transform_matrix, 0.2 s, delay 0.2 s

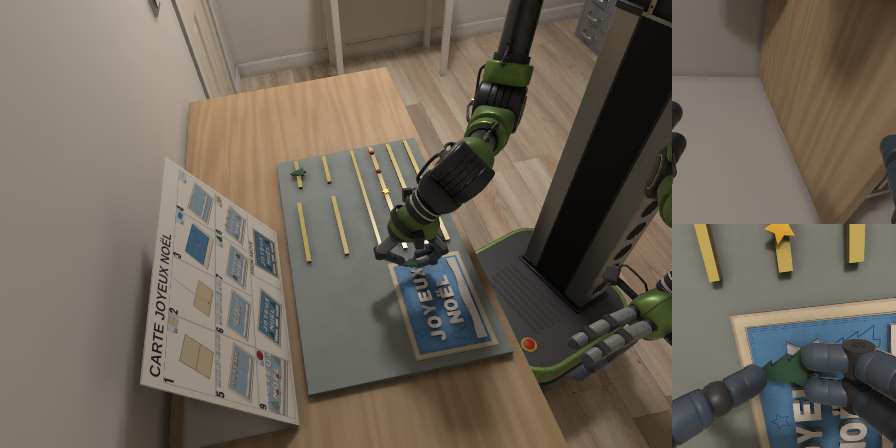R 557 50 46, 2 -1 -100, -94 35 -3, 21, tips 0 -19 129, 12 19 130, -12 19 130. L 492 371 144, 94 -5 -34, -34 2 -94, 126, tips 0 75 145, 12 -74 147, -12 -74 147. Base. Camera 869 469 776, -25 -61 -76, -88 47 -9
right matrix: -0.345 -0.938 0.022 0.557 -0.938 0.345 -0.014 0.050 0.006 -0.025 -1.000 0.046; gripper: 0.021; thumb: 0.000 -0.019 0.129; index: 0.012 0.019 0.130; middle: -0.012 0.019 0.130
left matrix: -0.050 -0.343 0.938 0.492 -0.999 0.015 -0.048 0.371 0.002 -0.939 -0.343 0.144; gripper: 0.126; thumb: 0.000 0.075 0.145; index: 0.012 -0.074 0.147; middle: -0.012 -0.074 0.147
base: 0.000 0.000 0.000

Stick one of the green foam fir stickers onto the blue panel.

right matrix: -0.345 -0.938 0.023 0.556 -0.939 0.345 -0.009 0.154 0.001 -0.024 -1.000 0.040; gripper: 0.018; thumb: 0.000 -0.017 0.128; index: 0.012 0.017 0.129; middle: -0.012 0.017 0.130
left matrix: -0.051 -0.343 0.938 0.492 -0.999 0.015 -0.049 0.371 0.002 -0.939 -0.343 0.144
